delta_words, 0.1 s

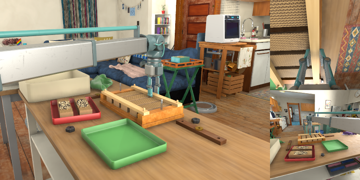R 85 309 1057, 0 100 0, 83 0 55, 25. Camera 1179, 0 27 96, 100 0 0

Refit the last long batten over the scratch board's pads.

R down 1 tipaway 0 open 13
